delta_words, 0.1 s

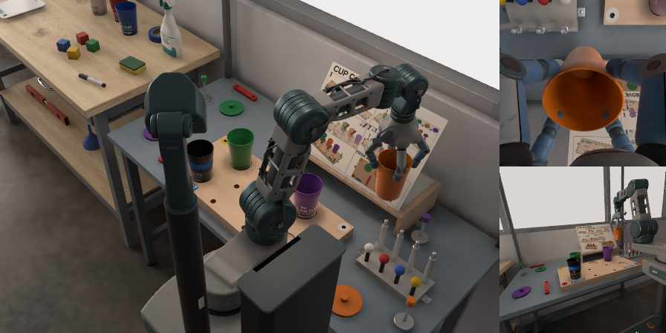R 387 959 1055, 6 100 2, 5 -2 100, 81, tips 0 -49 157, 50 0 157, 0 51 157, -51 0 157. Base. Camera 1226, 0 68 74, 100 0 0

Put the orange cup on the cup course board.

R left 52 up 3 away 22 tipaway 0 close 15t500512497i478502495m500476494r522502495 B500500500
